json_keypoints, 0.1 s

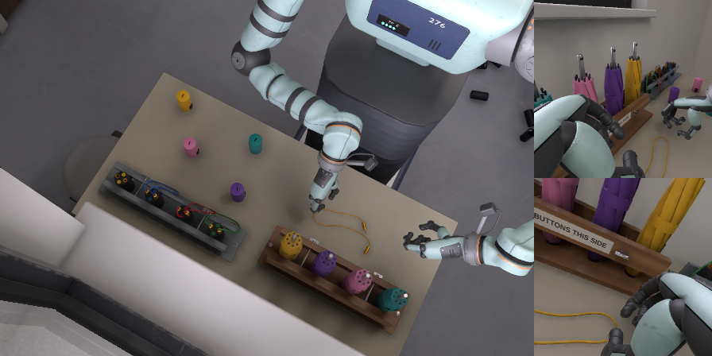R 400 9 52, 7 31 -95, 96 -28 -2, 8, tips 15 25 90, 15 54 92, 5 37 62. L 399 196 180, -35 -61 -71, -87 50 0, 8, tips 15 -25 90, 15 -54 91, 5 -36 62. Base. Camera 754 12 1312, -26 -12 -96, -48 88 2
{"right": {"points": [391.2, -28.6, 166.0, 386.2, 12.9, 52.6, 413.1, 5.0, 52.0], "thumb": [14.6, 24.8, 90.5], "index": [14.7, 54.1, 91.8], "middle": [5.2, 36.8, 61.9]}, "left": {"points": [441.5, 270.0, 265.2, 386.8, 203.5, 180.4, 411.2, 189.4, 180.4], "thumb": [14.7, -24.6, 90.4], "index": [14.6, -54.4, 91.4], "middle": [4.9, -36.4, 61.7]}, "base": [0.0, 0.0, 0.000]}

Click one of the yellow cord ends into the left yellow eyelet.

{"right": {"points": [369.1, -6.6, 153.8, 373.4, 47.3, 45.8, 399.4, 37.0, 45.3], "thumb": [14.7, 24.8, 90.5], "index": [14.7, 54.0, 91.7], "middle": [5.2, 36.7, 61.6]}, "left": {"points": [441.2, 269.8, 265.1, 386.3, 203.4, 180.3, 411.0, 189.1, 180.3], "thumb": [14.7, -24.7, 90.4], "index": [14.5, -54.1, 91.2], "middle": [4.8, -36.5, 62.0]}, "base": [0.0, 0.1, 0.000]}
